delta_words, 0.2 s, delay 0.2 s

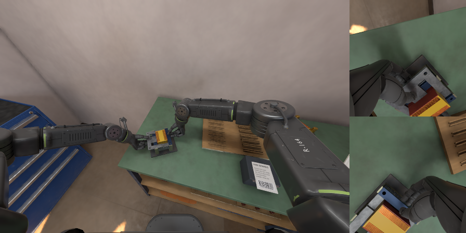R -22 531 380, -73 66 -20, 64 75 18, 11, tips 12 29 104, 20 52 105, 5 52 105, -8 36 47, -18 35 43. L -139 546 350, 92 28 25, 27 -96 8, 14, tips 13 -26 105, 20 -52 105, 5 -53 105, -8 -34 55, -18 -33 48. Base. Head 0 46. Camera 1465, 0 72 69, 100 0 0

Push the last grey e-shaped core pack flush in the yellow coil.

R right 6 down 3 away 2 tipnear 2 tipleft 7 open 2t500499501i500500500m500501501r500498506l500498505 L left 12 near 4 tipaway 0 open 1t500500500i500500500m500500500r500500501l500500501 B500500500 E501500
